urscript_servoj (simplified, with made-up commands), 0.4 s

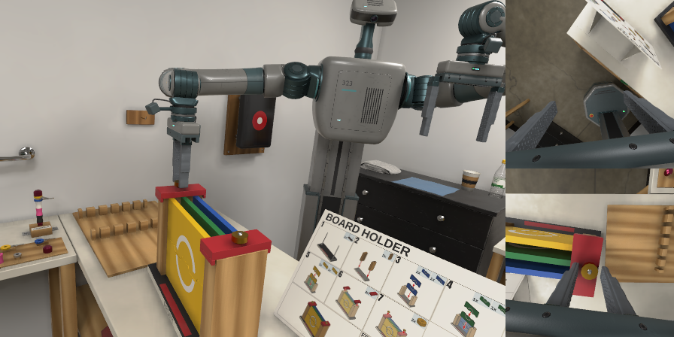R joints 48 80 -49 108 83 -91 80, 480 -546 290, 0 0 -100, -82 -57 0, 42. L joints 104 35 -83 116 -73 98 -97, 504 134 496, 0 0 -100, 0 -100 0, 128. Torso joints 887. Base. Camera 1304 -318 551, -97 -4 -24, -6 99 10
right: servoj([0.8292, 1.3964, -0.8632, 1.8772, 1.4499, -1.5809, 1.4025])
right: rq_move(170)
left: servoj([1.8169, 0.6156, -1.4450, 2.0236, -1.2708, 1.7191, -1.6982])
left: rq_move(0)
set_torso([0.887])
set_base([0.000, 0.000, 0.0000])

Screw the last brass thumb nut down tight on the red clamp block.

right: servoj([0.9752, 1.3864, -0.7729, 1.8814, 1.5345, -1.8006, 1.4152])
set_base([0.000, 0.000, 0.0004])
